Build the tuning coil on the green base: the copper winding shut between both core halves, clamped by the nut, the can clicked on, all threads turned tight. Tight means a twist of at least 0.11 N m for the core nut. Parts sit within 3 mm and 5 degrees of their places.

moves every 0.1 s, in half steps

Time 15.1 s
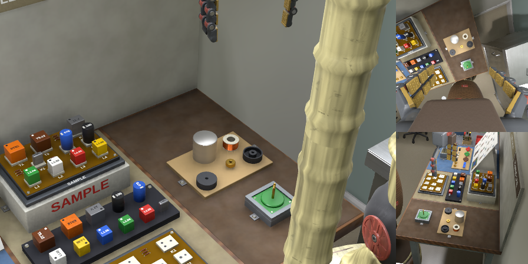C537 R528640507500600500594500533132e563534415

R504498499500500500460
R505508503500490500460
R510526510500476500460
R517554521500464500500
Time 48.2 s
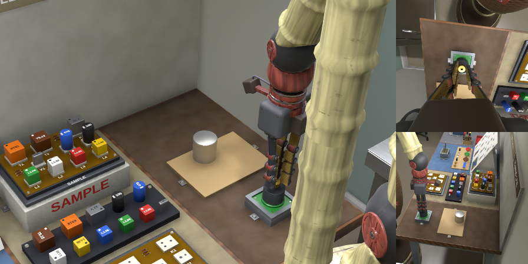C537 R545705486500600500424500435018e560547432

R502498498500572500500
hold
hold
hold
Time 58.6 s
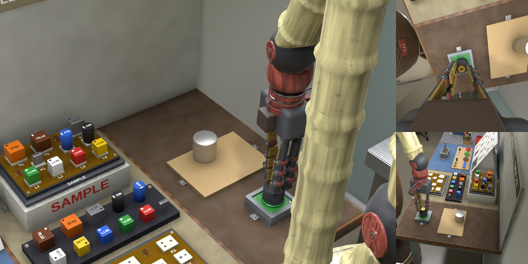C537 R545705486500600500446500584028e560548432

R502498498500382500500
R502498498500382500500
R502498498500382500500
R502496498500390500484
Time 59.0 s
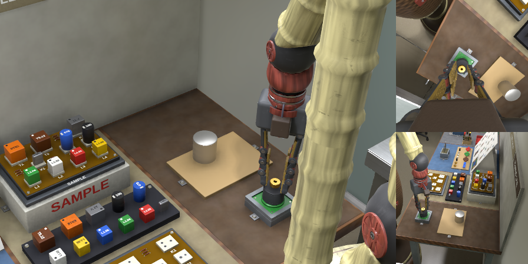C537 R545705486500600500401500516028e560548432

R502498498500428500500
R502496498500468500500
hold
hold
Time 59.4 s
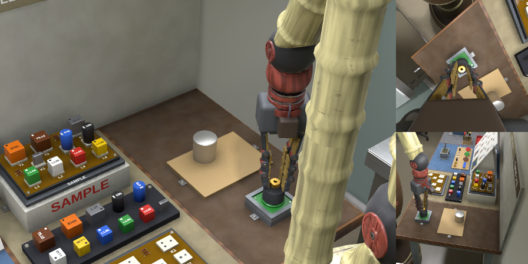C537 R545705486500600500400500493019e560548432

hold
hold
hold
R504498499500500502492
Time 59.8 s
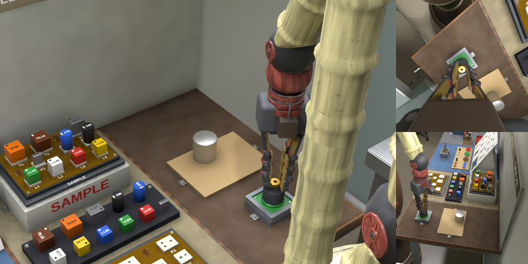C537 R545705486500600500400500493018e560548432

hold
hold
R502498498
R502498498500524500500
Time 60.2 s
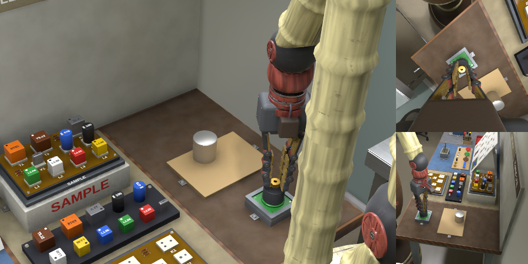C537 R545705486500600500400500494018e560548432

R502498500500566500500
R502498500500598500500
R502498500500608500500
R502498500500610500500
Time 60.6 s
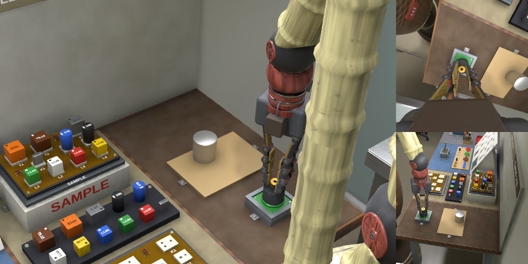C537 R545705486500600500413500549018e560548432

R502498500500610500500
R504498499500610500500
R504498499500610500500
R504498499500612500500
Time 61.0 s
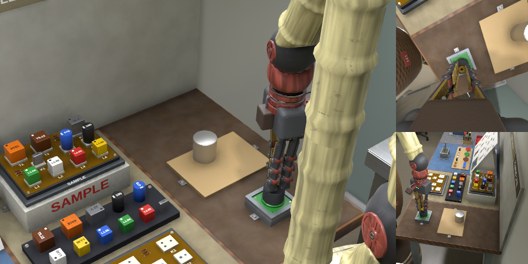C537 R545705486500600500482500598018e560548432

R504498499500610500500
R504498499500610500500
R504498499500610500500
R504498499500610498500
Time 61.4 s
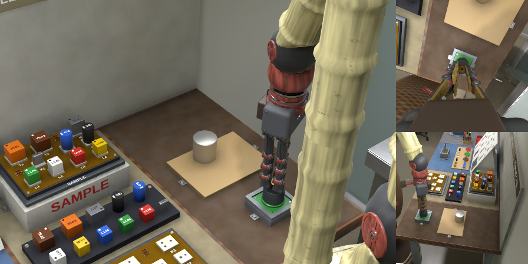C537 R545705486499600500557500582018e560548432

R504498499500610498500
R504498499500612500500e496500509
R504498497500612500500
R504498497500610500500
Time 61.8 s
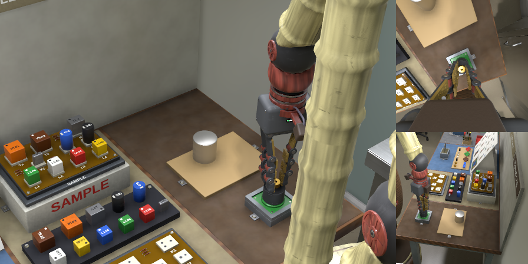C537 R545705486499600500598501518018e560548433

R504498497500610498500
R504498497500610500500
R504498497500610500500
R504498497500610498500
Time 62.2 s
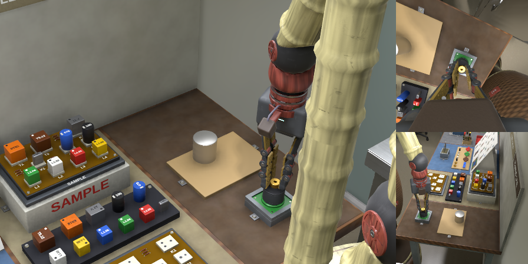C537 R545705486499600500583501444018e560548433

R502500498500610498500
R502500498500610498500
R504500497500612500500
R502500498500612500500
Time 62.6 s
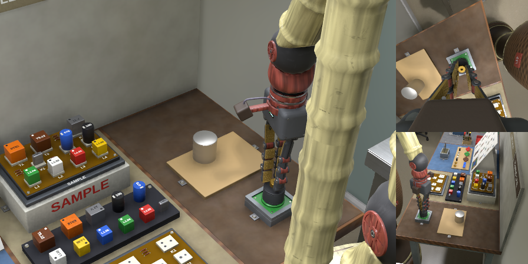C537 R545705486499600500519500402018e560548433

R502500498500610500500
R502500498500610498500
R502500498500610500500
R502500498500610500500
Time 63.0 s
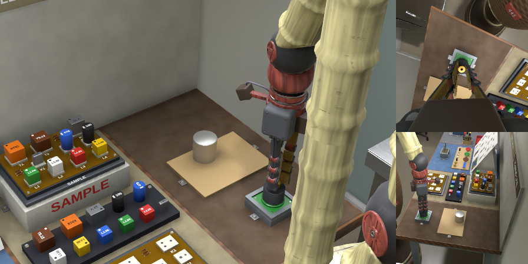C537 R545706486499600500445500417018e560548433

R502500498500612500500
R502500498500588500510
R502500498500546500509
hold
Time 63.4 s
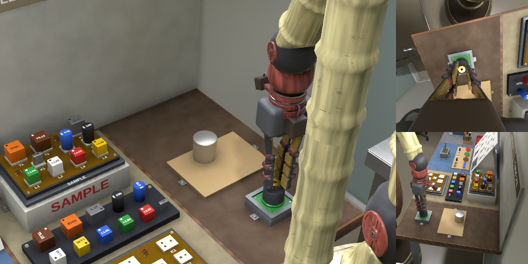C537 R545706486499600500411500454018e560548433

hold
hold
R502496500
R502496500500474500500
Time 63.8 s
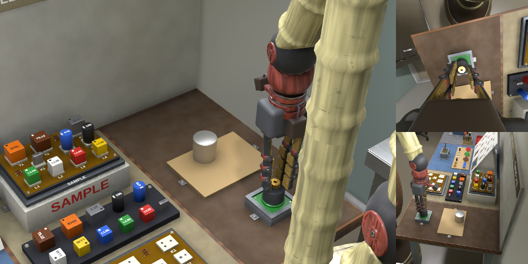C537 R545706485500600500412500453027e560548433

R502496500500430500500
R502496498500396500500
R502496498500384500500
R504498499500382500500
